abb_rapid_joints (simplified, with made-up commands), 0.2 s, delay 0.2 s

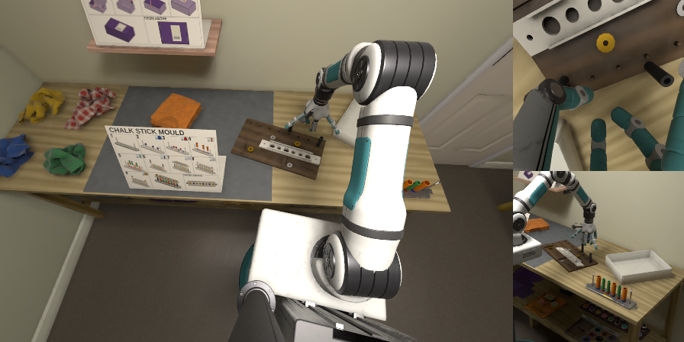R joints -7 48 89 0 44 3, 649 79 126, -1 0 -100, 100 8 -1, 29, tips 0 -23 146, 113 -36 129, 14 18 146, -13 18 147, -113 -36 129. Torso joints 770. Base. Head 12 64. Camera 4 200 895, 43 9 -90, 21 -98 0
MoveAbsJ [-7.4,47.9,88.6,0.4,44.0,2.7], v10, fine, tool0;
g_MoveTo 29.2;
Set_thumb [0.0,-22.6,146.4];
Set_index [112.7,-36.3,129.0];
Set_middle [13.6,18.0,146.1];
Set_ring [-13.3,18.4,146.8];
Set_little [-112.6,-36.4,129.1];
Set_torso [770.0];
Set_base [0.0,0.0,0.0];
Set_head [11.9,64.1];

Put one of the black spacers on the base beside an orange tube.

MoveAbsJ [-13.7,54.7,78.3,0.2,46.9,10.3], v300, fine, tool0;
Set_thumb [0.0,-22.7,146.3];
Set_index [112.2,-36.5,129.5];
Set_middle [13.0,18.7,146.0];
Set_ring [-13.3,18.7,146.5];
Set_little [-112.0,-36.3,129.7];
Set_head [11.9,64.0];
